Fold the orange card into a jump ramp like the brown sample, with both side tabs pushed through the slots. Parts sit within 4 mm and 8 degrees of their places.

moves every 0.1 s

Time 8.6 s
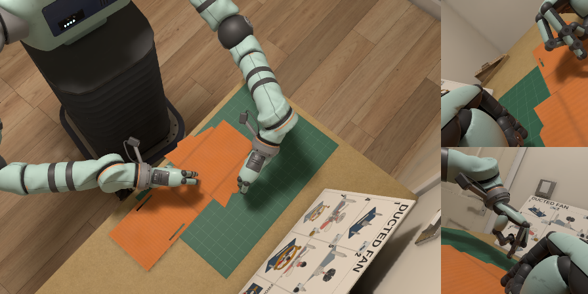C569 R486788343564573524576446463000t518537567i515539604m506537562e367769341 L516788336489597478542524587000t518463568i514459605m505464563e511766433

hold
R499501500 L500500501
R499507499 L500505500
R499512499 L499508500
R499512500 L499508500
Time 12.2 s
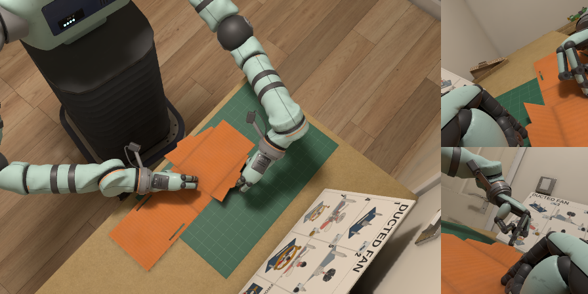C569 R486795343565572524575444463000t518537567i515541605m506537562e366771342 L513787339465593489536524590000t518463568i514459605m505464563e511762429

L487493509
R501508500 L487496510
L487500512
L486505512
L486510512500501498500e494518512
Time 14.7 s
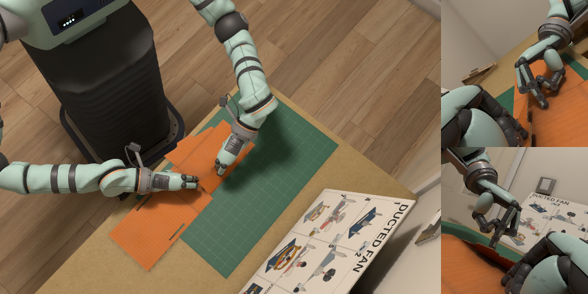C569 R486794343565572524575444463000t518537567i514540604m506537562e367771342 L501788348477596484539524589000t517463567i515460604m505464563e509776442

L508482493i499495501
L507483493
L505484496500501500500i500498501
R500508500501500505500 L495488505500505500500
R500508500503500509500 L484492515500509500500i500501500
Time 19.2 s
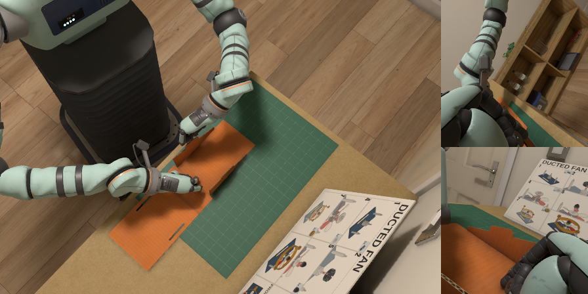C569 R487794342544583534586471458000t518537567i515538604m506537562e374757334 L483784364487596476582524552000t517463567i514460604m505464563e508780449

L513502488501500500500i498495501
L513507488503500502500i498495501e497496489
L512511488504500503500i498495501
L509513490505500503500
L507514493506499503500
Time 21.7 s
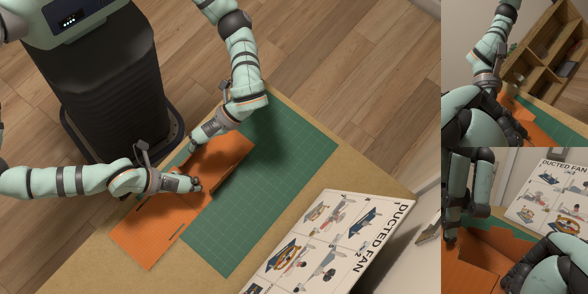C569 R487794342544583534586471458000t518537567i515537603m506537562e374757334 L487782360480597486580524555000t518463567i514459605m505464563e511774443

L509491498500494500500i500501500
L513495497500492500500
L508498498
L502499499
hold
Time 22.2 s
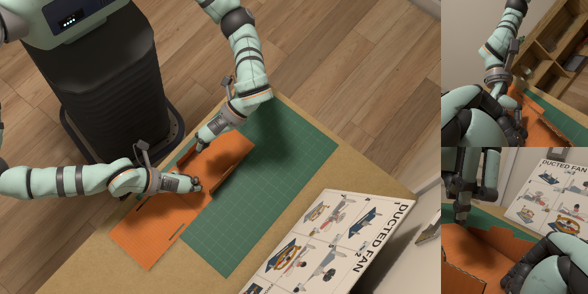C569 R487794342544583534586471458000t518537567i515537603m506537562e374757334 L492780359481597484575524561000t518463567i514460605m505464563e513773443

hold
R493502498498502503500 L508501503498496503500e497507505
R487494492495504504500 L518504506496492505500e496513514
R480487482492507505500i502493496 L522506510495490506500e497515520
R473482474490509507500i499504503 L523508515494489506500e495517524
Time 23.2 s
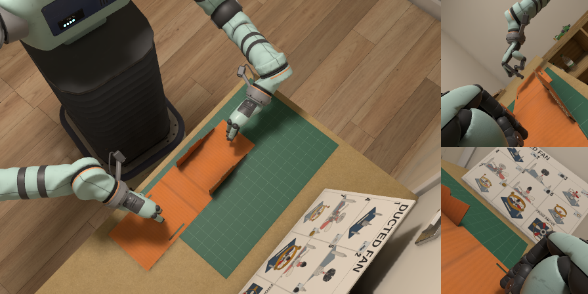C569 R465787320531595501580474446000t518537568i515537603m506537562e357747331 L508788369474588461549547573000t518463567i514460605m505464563e505788464

R468499465489510510500 L505515506498496501500
R468503466489510510500 L502512503
R470506468490509509500e491493500 L500509501
R477510475494506506500 L500507501
R485514483
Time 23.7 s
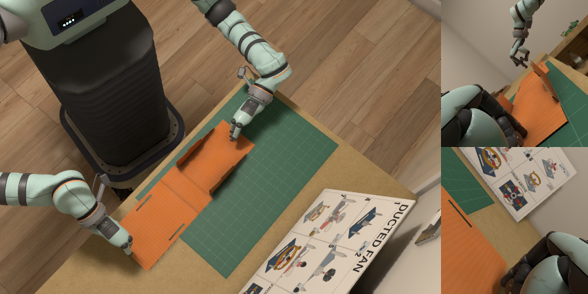C569 R447789299513597478573476437000t518537568i515539604m506537562e351743331 L511794371474586456544551574000t518463567i514458605m505464563e502791466

R493510491
Li501503499
L499506499501500500500i501504499
hold
hold
Li500505498
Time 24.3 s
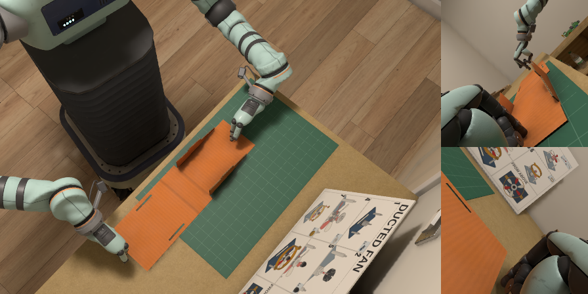C569 R445792296512597477573476436000t518537568i515539604m506537562e350744332 L511794371474586456544551574000t518463567i514458605m505464563e502791466

hold
R500498500 Li501505498
hold
Li501506498
hold
hold
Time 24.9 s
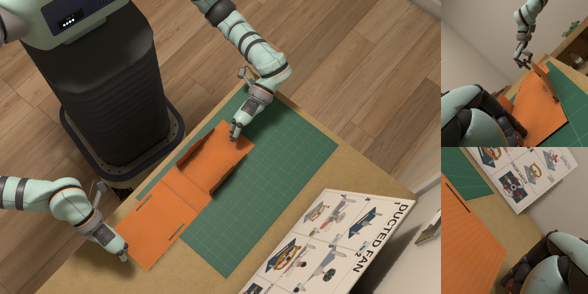C569 R445792296512597477573476436000t518537568i515539604m506537562e350744332 L511794371474586456544551574000t518463567i514458605m505464563e502791466

R501504501 Li501506498
R501509501 Li501506498
R502507501 Li501507498
R503503502
R503500504
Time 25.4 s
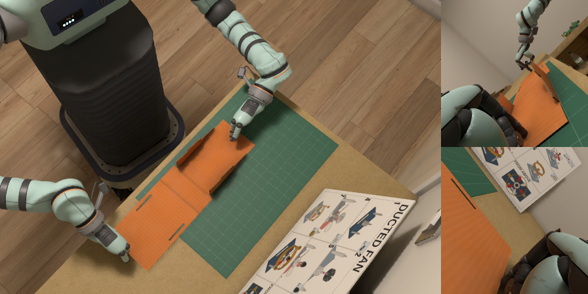C569 R446795297512597477573476436000t518537568i515538604m506537562e351746332 L511794371474586456544551574000t518463567i514459605m505464563e502791466

R504499505501499499500
R503497502505498495500i500502501 Li501507497
R501494501510497492500
R501491501512496490500
R501488501512496489500i500501500 Li501506498
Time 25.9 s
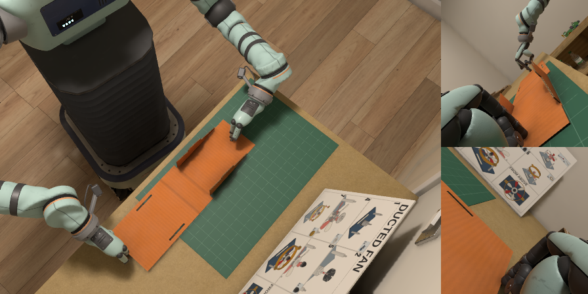C569 R446793297523597490573476436000t518537568i514541605m506537562e348743332 L511794371474586456544551574000t518463567i514460604m505464563e502791466

R502484502511496489500
R503480503511496490500
R505474504512496490500i500502501 Li501506498
R506470506512496489500i500503501
R509466510512496489500i500501501
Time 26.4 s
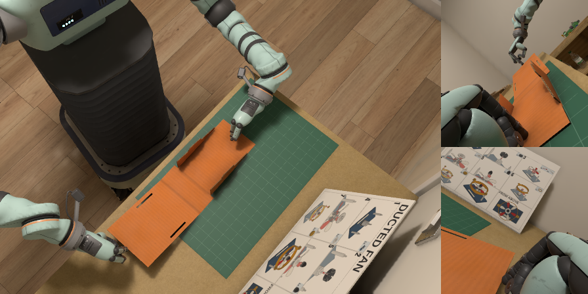C569 R446782298541590513573476436000t518537568i514543606m506537562e344735332 L511794371474586456544551574000t518463567i515461604m505464563e502791466

R513463513512496489500i500497499
R516464517512496490500i501496499 Li501504498
R520465521511495490500i500497499
R524468525512495489500i501496499
R526472529511496490500 Li501506498
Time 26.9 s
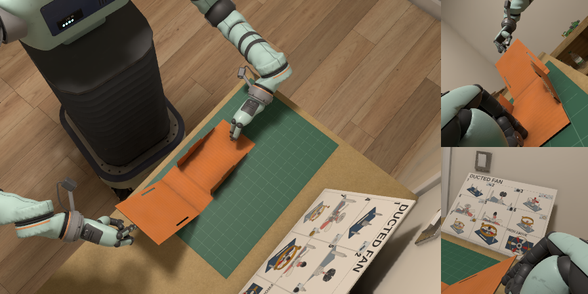C569 R455761307556575535573475436000t518537568i514541605m506537562e345732331 L511794371474586456544551574000t518463567i515460604m505464563e502791466

R529476533507497494500e514492495 Li501505498
R531481536504498497500i500497499 Li501506498
R530489535i500497499 Li500504499
R527499532
R519516522
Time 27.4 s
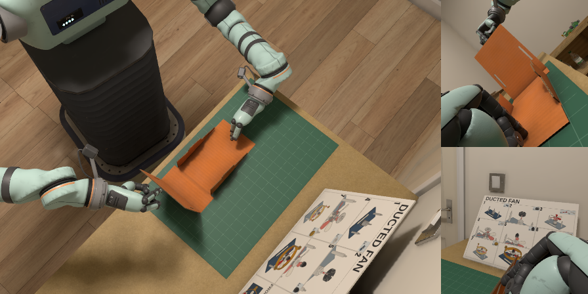C569 R470752325559569542573475437000t518537568i515539604m506537562e354727329 L511794371474586456544551574000t517463567i515460604m505464563e502791466

R510526510i500499500
R501536502i500501500
R498543499
R499547499
R500548500i499504501
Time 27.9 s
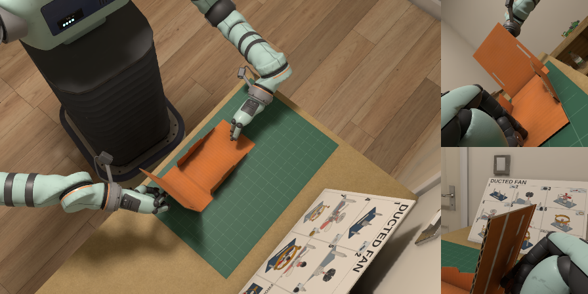C569 R471774326559569542574476437000t518536568i515537604m506537562e356739329 L511794371474586456544551574000t517463567i515461604m505464563e502791466

R502544503
R504539505i499505502
R506530506i500503501
R507521507i499503501
R506509507
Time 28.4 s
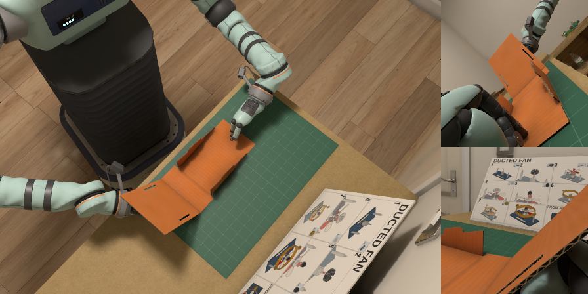C569 R474793329559569542574475437000t518537568i515540605m506537562e360753333 L511794371474586456544551574000t517463567i515461604m505464563e502791466

R505499506i500501500 Li500503499
R506492507
R506488507i500499500
R507485508i500502501 Li500502499
R508482509
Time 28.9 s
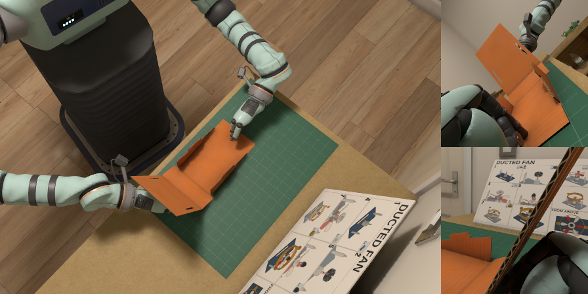C569 R476790332559569542573476437000t518537568i514541605m506537562e361756334 L511794371474586456544551574000t517463567i515460604m505464563e502791466

R509479510i500499500 Li500501499
R510476511 Li500502499
R512474513499500501500
R515473517497501503500
R520475523495502505500
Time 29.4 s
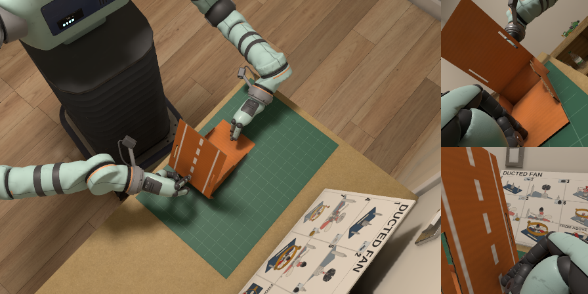C569 R482777339558571540574476437000t518537568i514540605m506537562e366756333 L511794371474586456544551574000t517463567i515461604m505464563e502791466

R525478529493502506500
R528485532491503508500
R527493532490503509500e545496504 L500505500
R520501524491503508500e536496505 L501500501
R513508514491503507500e526498506 L503493504
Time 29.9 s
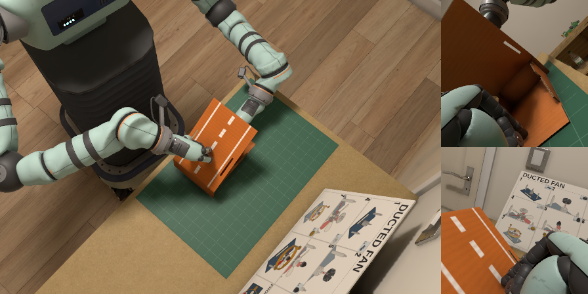C569 R495771353549583526574476437000t518537568i514540605m506537562e387755335 L511794371474586456544551574000t517463567i515461604m505464563e502791466

R508511510491503507500 L510488515501500499500i500501499e508495508
R504513509492503507500 L518486528502500499500i500498500e513493517
R502514508493502507500i500501500 L521484535505499497500i499497501e519489523
R502512505493502506500 L520481536507499496500e522484525
R501511503495502504500i500500501 L515478532508498496500e522481523
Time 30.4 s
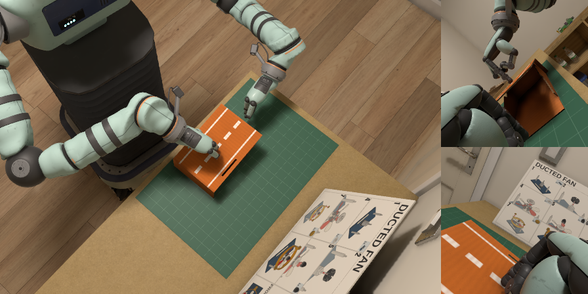C569 R498779357538592509573476437000t518537568i515540604m506537562e396755338 L521787386478590462545543578000t517463567i515462604m505464563e510786477

R500509502497501503500 L510476527508498496500e520480519
R499507500497501503500i500499500 L505479520507499496500
R499505500i499500500 L501484512506500497500
Ri500501500 L499490506
L499496502501500499500
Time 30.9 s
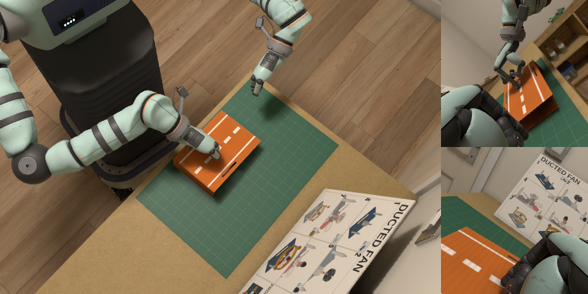C569 R499783358535594504573476437000t518537568i514540604m506537562e398756340 L524778396485595473545531583000t517463567i515461604m505464563e518777485

hold
Ri499502501
Ri499503501
Ri499502501
R498499500i500498499 L498498500
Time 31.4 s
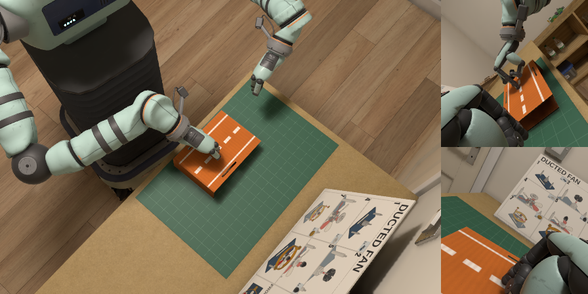C569 R499783358535594504573476437000t518537568i514542605m506537562e398756340 L524778396485595473545531583000t517463567i515461604m505464563e518777485

R497499500i500498499
hold
R498499500i500499500
Ri500502501
Ri500501500
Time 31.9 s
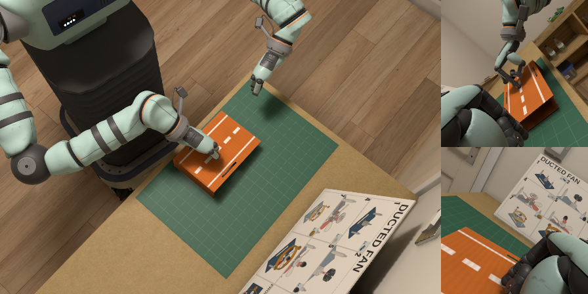C569 R498783358535594504573476437000t518537568i514541605m506537562e398757340 L524777396485595473546531583000t517463567i515461604m505464563e518777485

R499500500499500501500i500498499
R500503501
R500505501498499501500i500497499
R498506500498500501500i500499500
R498505500499501501500i500499500
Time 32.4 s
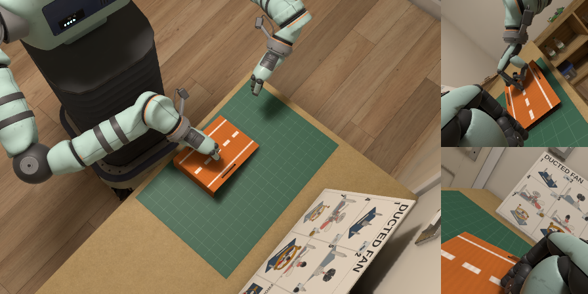C569 R498786358533595502574476437000t518537568i515539604m506537562e398757341 L524778396485595473546531583000t517463567i515461604m505464563e518777485

R498505499498500501500i500498499
R498504499498500501500i500501500
hold
Ri500499500
Ri499500500
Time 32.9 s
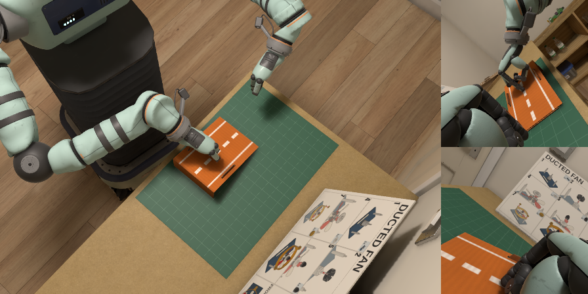C569 R498787358532595500574475438000t518537568i515539604m506537562e399758341 L524778396485595473546531583000t517463567i515461604m505464563e518777485

Ri500499499
R497497499i500501500
R495486499499500499500i500502500
R490473498498500497500i500502500
R481465497498500497500e488486488
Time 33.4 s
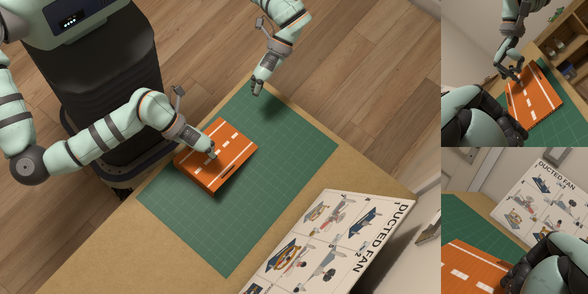C569 R495779357534594498573472438000t518536568i515538604m506537562e397756339 L524778396485595473546531583000t517463567i515461604m505464563e518777485

R474462496497500497500e482484486
R470463495497500496500e478485487
R468465494497500496500
R466468493497500497500
R469472493497500498500
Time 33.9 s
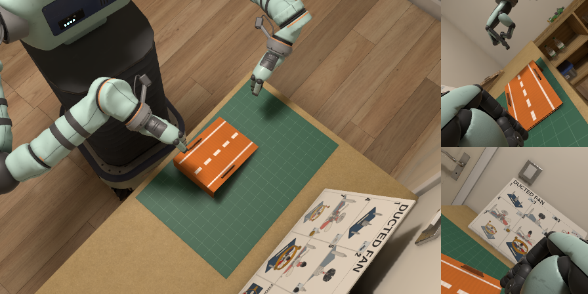C569 R479761353541591493571464440000t518536568i515538604m506537562e384748332 L524778396485595473546531583000t517463567i515461604m505464563e518777485

R474478495
R482485497
R492493499500500500500
hold
hold
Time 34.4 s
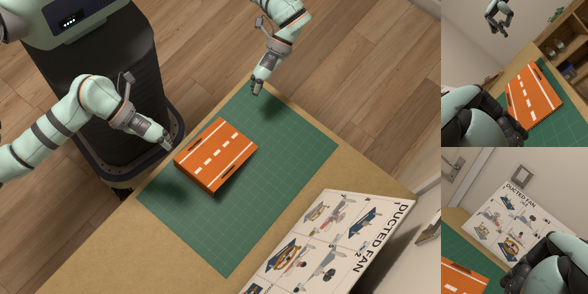C569 R473756351541591492571463440000t518536568i515538604m506537562e377744330 L524778396485595473546531583000t517463567i515461604m505464563e518777485

hold
hold
hold
hold
hold
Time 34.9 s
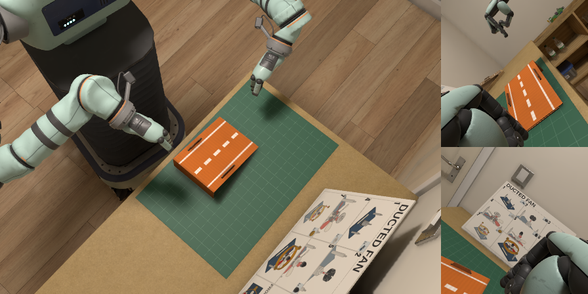C569 R473756351541591492571463440000t518536568i515538604m506537562e377744330 L524778396485595473546531583000t517463567i515461604m505464563e518777485

hold
hold
hold
hold
hold
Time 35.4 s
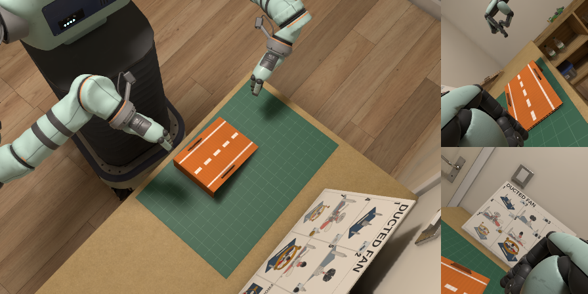C569 R473756351541591492571463440000t518536568i515538604m506537562e377744330 L524778396485595473546531583000t517463567i515461604m505464563e518777485

done
